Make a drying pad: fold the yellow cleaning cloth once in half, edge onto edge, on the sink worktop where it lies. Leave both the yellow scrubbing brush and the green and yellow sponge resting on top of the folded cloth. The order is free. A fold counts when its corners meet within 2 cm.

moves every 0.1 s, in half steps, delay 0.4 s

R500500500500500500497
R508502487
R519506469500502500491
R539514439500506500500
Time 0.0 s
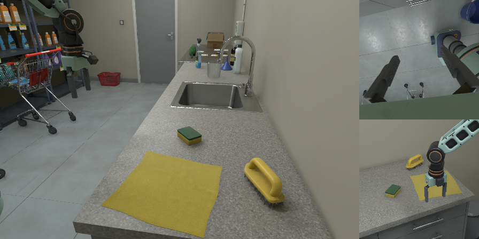C525 R410565442500600500485500401080e357446390

R555520413500508500484
R568526390500510500500
R574528379500510500477
R578530377500510500500
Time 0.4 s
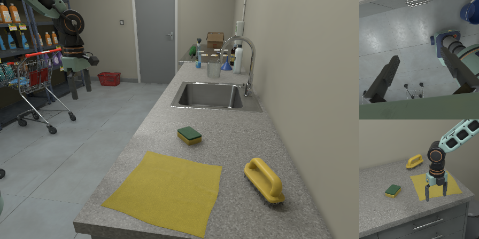C525 R413566437500600500484500401080e358446389

R580530376500510500494
R580530376500510500500
R580530374500510500493
R580530374500510498500
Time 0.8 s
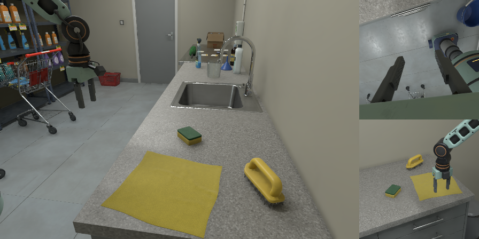C525 R425571417500600500478500402057e364448383

R580530374500510498495
R576528379500510498500
R573526383500510500497
R562522401500508500500
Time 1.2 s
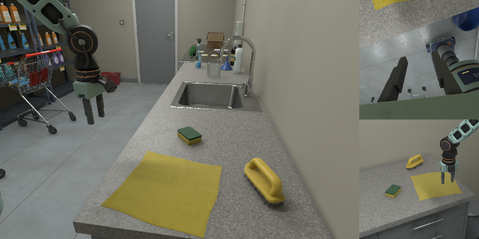C525 R441577393500600500472500404040e374451377

R547518424498506500500
R529510455
R513504480
hold
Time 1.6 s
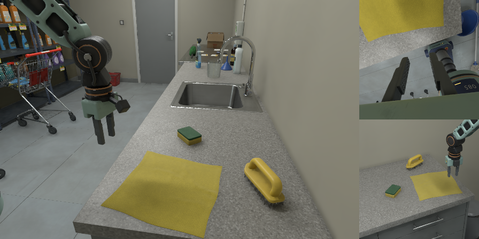C525 R454582373499600501467500406036e384457370

hold
hold
R502502500
R515516494
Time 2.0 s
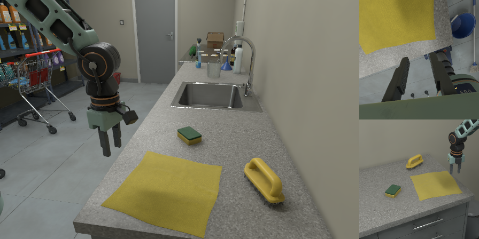C525 R456583369500600500466500406036e387459368

R534532487
R559556477
R580574469
R592590464
R593594463
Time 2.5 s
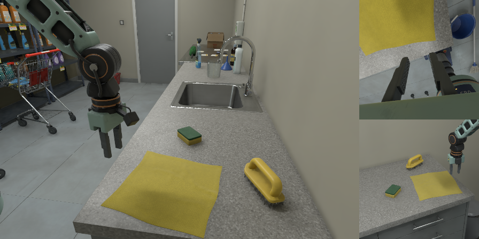C525 R459586369500600500466500406036e390461367

R586588468502498498500
R573580477
R550562484
R529548491
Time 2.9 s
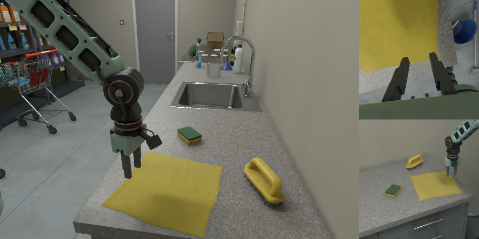C525 R474600362499600500465499406036e404476364

R516538496
R509538495
R503538493
R501534496
